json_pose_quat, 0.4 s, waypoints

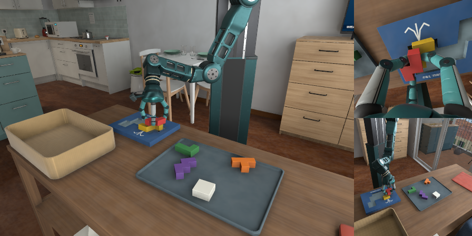R 296 -374 66, 4 -5 -100, -97 -23 -2, 49, tips 0 -15 154, 24 14 153, -48 28 152. Base. Camera 1151 -173 475, -90 -10 -42, -10 99 -2
{"arm": {"position": [0.296, -0.374, 0.066], "rotation": [0.008, 0.785, -0.619, 0.029], "gripper": 0.049, "thumb": [0.000, -0.015, 0.154], "index": [0.024, 0.014, 0.153], "middle": [-0.048, 0.028, 0.152]}, "base": [0.000, 0.000, 0.000]}

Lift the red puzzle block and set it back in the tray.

{"arm": {"position": [0.296, -0.374, 0.068], "rotation": [0.008, 0.784, -0.619, 0.036], "gripper": 0.034, "thumb": [0.000, -0.002, 0.147], "index": [0.012, 0.007, 0.148], "middle": [-0.039, 0.023, 0.152]}}
